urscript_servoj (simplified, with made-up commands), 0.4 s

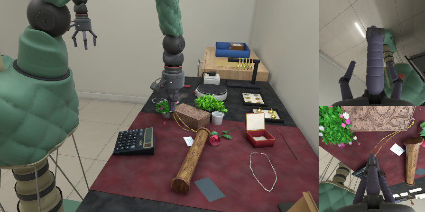R joints 66 12 25 113 -35 14 -33, 192 -529 91, 0 0 -100, 0 -100 0, 2. L joints -20 41 10 88 -25 50 38, 544 -2 234, 0 0 -100, 0 -100 0, 102. Torso joints 267. Camera -617 -648 477, 89 19 -42, 21 -98 0
right: servoj([1.1487, 0.2057, 0.4344, 1.9676, -0.6072, 0.2491, -0.5794])
right: rq_move(250)
left: servoj([-0.3526, 0.7201, 0.1830, 1.5401, -0.4343, 0.8722, 0.6627])
left: rq_move(0)
set_torso([0.267])

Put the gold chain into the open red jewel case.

right: servoj([1.1449, 0.1932, 0.4033, 1.9929, -0.5602, 0.2696, -0.6236])
right: rq_move(255)
